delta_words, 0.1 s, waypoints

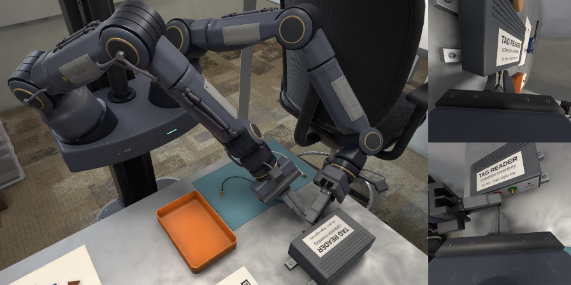R 192 621 454, 61 72 -33, -75 39 -53, 1. L 220 619 424, -58 52 -62, -44 -85 -31, 14. Base. Camera 662, -1 66 75, 100 2 0

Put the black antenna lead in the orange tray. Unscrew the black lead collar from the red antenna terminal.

R away 1 tipaway 0 close 1 L right 0 tipaway 0 B500500499
